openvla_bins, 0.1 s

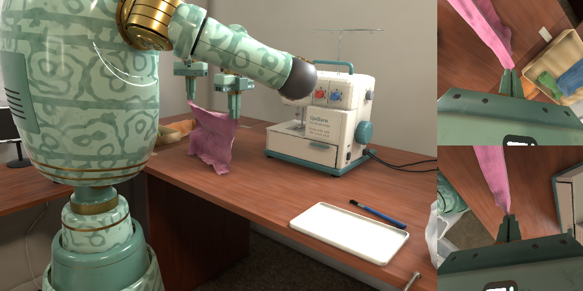R 46 -92 1062, 1 95 31, 83 -18 52, 2. L -98 -175 1266, -1 95 30, -96 -9 26, 2. Base. Camera 416, 0 -95 -31

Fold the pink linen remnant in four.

133 132 133 127 128 128 9 134 132 133 128 128 128 9 128 128 128
